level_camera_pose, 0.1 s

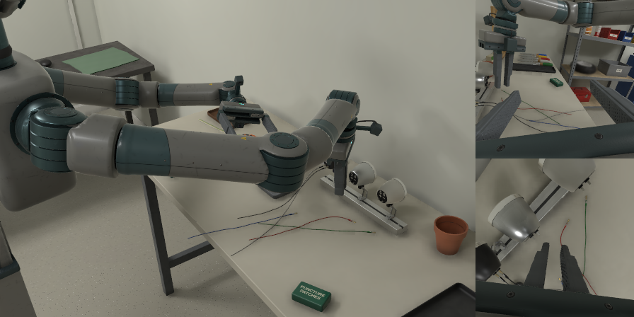R 224 814 1203, 2 100 9, -37 9 -92, 21. L 1 712 1328, 29 14 -94, -90 -30 -33, 128. Camera 912, -4 50 86, 100 7 0
R556703551502600509463509408021 L500678582529514406410470467128

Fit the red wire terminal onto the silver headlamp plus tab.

R558709546504600507446508416021
